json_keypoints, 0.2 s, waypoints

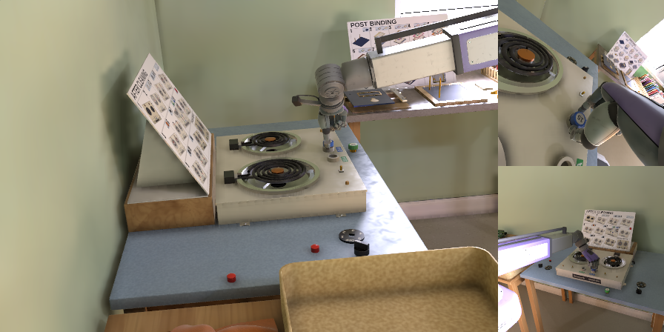R 691 -103 87, -1 1 -100, -6 -100 0, 10, tips 16 26 122, 15 69 123, 7 33 70, -8 29 65, -17 31 56. Base. Camera 731 1395 662, 11 -91 -39, -99 -9 -8
{"arm": {"points": [692.6, -103.2, 207.1, 692.4, -87.8, 87.1, 690.5, -117.5, 87.0], "thumb": [15.6, 26.2, 121.9], "index": [15.0, 69.4, 123.0], "middle": [6.9, 32.7, 69.9], "ring": [-8.1, 29.3, 64.8], "little": [-16.9, 31.4, 56.1]}, "base": [0.0, 0.0, 0.000]}

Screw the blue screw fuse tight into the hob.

{"arm": {"points": [691.6, -102.5, 207.3, 682.0, -86.0, 87.4, 699.5, -117.7, 87.1], "thumb": [15.6, 20.2, 121.8], "index": [15.0, 75.4, 123.0], "middle": [6.9, 32.7, 72.9], "ring": [-8.1, 29.3, 67.8], "little": [-16.9, 30.4, 60.1]}}
